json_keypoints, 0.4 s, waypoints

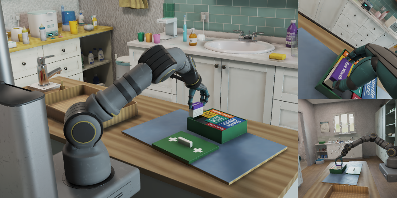R 630 -13 119, 3 15 -99, 98 -21 0, 52, tips 13 7 105, 18 72 105, 3 71 105. Base. Camera -587 -741 657, 74 58 -34, 61 -79 -3
{"arm": {"points": [625.9, -30.7, 237.4, 594.4, -5.2, 118.9, 664.9, -20.6, 118.8], "thumb": [12.8, 6.9, 104.6], "index": [17.9, 71.8, 105.5], "middle": [3.3, 71.5, 105.4]}, "base": [0.0, 0.0, 0.000]}

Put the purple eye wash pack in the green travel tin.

{"arm": {"points": [625.8, -30.1, 232.2, 601.6, -6.1, 113.6, 657.9, -18.4, 113.6], "thumb": [12.8, 11.9, 104.5], "index": [17.8, 70.0, 105.5], "middle": [3.3, 69.3, 105.2]}}
